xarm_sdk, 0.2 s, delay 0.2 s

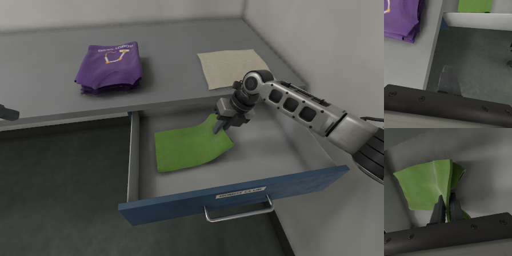R 523 -89 729, 1 39 -92, 21 -90 -38, 11. L 412 406 911, 43 -31 -85, -90 -18 -39, 0. Base. Head 0 49. Camera 118 0 1202, 66 0 -75, 0 -100 0
right.set_servo_cartesian([523.4, -89.2, 729.0, -157.8, -5.3, 11.0])
right.set_gripper_position(85)
left.set_servo_cartesian([412.3, 406.2, 910.7, -155.0, -20.9, -88.3])
left.set_gripper_position(0)
base.move(0.0, 0.0, 0.0)
head.move(0.0, 48.7)

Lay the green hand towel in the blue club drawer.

right.set_servo_cartesian([528.8, -112.8, 720.9, -159.5, -5.1, 10.9])
right.set_gripper_position(49)
left.set_gripper_position(3)
base.move(-0.1, 0.0, 0.0)
head.move(-0.1, 48.6)
